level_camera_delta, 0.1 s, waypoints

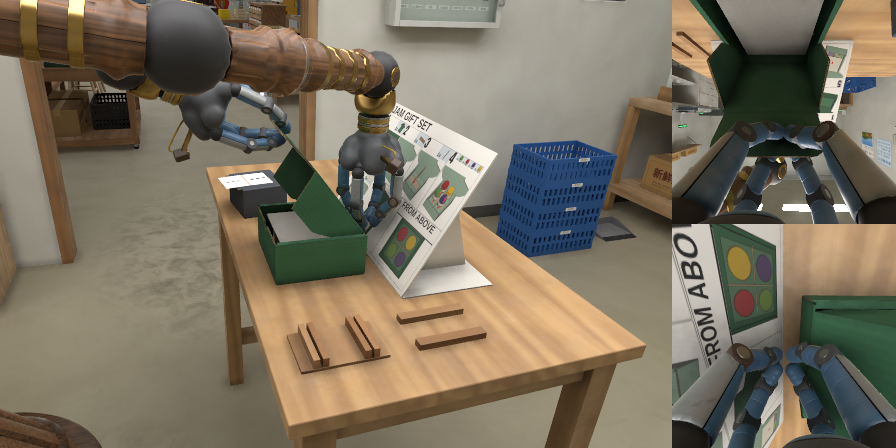R 80 420 949, 0 100 0, -89 0 45, 13, tips 0 -16 179, 17 0 179, 0 16 179, -16 0 178. L -97 244 926, 86 43 28, -50 64 58, 8, tips 0 13 178, 14 1 179, 0 -15 178, -15 -1 179. Base. Camera 505, 2 42 91, 100 -4 0

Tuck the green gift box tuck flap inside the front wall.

R500501500500501500501t500500499i501502500m501502501r501500500 L497501499502500495492t500497498i492496496m501508496r510501494 B500500500
